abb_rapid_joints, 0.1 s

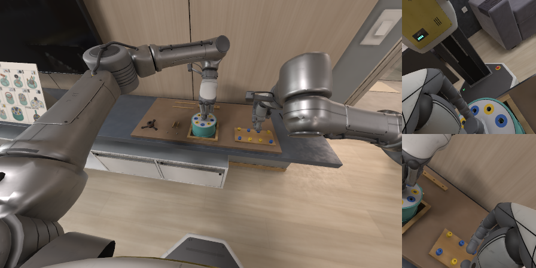R joints 69 53 -48 144 60 -110 93, 517 -121 168, 0 0 -100, 100 0 0, 3, tips 17 37 122, 18 65 124, 7 47 80, -11 43 71. L joints 94 34 -75 73 131 -107 -112, 613 71 115, 2 0 -100, 100 8 2, 11, tips 15 -31 134, 17 -67 135, 7 -49 68, -11 -47 60. Torso joints 540. Base. Head 9 45. Camera 136 11 481, 69 11 -71, 15 -99 0
T_ROB_R: MoveAbsJ [69.1,52.7,-48.3,144.4,60.5,-109.5,92.8], vmax, fine, tool0;
T_ROB_R: g_MoveTo 3.0;
T_ROB_R: Set_thumb [17.5,37.0,122.0];
T_ROB_R: Set_index [18.4,65.3,123.8];
T_ROB_R: Set_middle [7.1,47.2,79.6];
T_ROB_R: Set_ring [-10.7,43.4,71.0];
T_ROB_L: MoveAbsJ [93.8,33.9,-75.4,73.0,131.1,-106.8,-111.8], vmax, fine, tool0;
T_ROB_L: g_MoveTo 11.2;
T_ROB_L: Set_thumb [15.3,-30.6,134.0];
T_ROB_L: Set_index [16.5,-67.2,135.3];
T_ROB_L: Set_middle [7.0,-48.8,67.5];
T_ROB_L: Set_ring [-11.2,-46.5,60.1];
Set_torso [540.3];
Set_base [0.0,0.0,0.0];
Set_head [8.8,45.2];

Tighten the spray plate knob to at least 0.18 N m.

T_ROB_R: MoveAbsJ [69.2,52.7,-48.3,144.4,60.5,-109.6,92.9], vmax, fine, tool0;
T_ROB_R: g_MoveTo 2.7;
T_ROB_R: Set_index [18.4,64.6,123.7];
T_ROB_R: Set_middle [6.6,46.9,79.5];
T_ROB_R: Set_ring [-10.7,43.2,70.7];
T_ROB_L: MoveAbsJ [93.5,34.9,-75.2,73.2,132.1,-104.5,-107.6], vmax, fine, tool0;
T_ROB_L: g_MoveTo 11.5;
T_ROB_L: Set_thumb [15.3,-29.6,134.0];
T_ROB_L: Set_index [16.5,-68.2,135.3];
T_ROB_L: Set_middle [7.0,-48.3,68.0];
T_ROB_L: Set_ring [-11.1,-46.0,60.4];
